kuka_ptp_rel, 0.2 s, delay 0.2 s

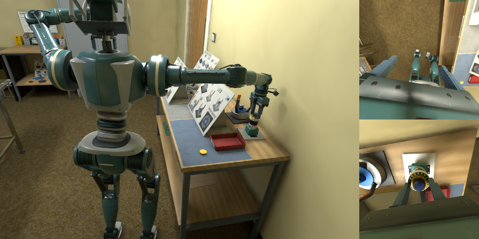R joints 53 99 -73 62 -75 75 -149, 251 -731 140, 1 0 -100, -93 -36 -1, 49. L joints 138 40 -108 104 -52 97 -120, 382 167 420, 0 0 -100, 0 -100 0, 110. Torso joints 424. Base. Camera -822 -365 684, 87 6 -50, 8 -100 3

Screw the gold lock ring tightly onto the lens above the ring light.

R: PTP_REL {A1 0.01, A2 -0.09, A3 -0.03, A4 -0.30, A5 0.23, A6 0.12, A7 -0.83}
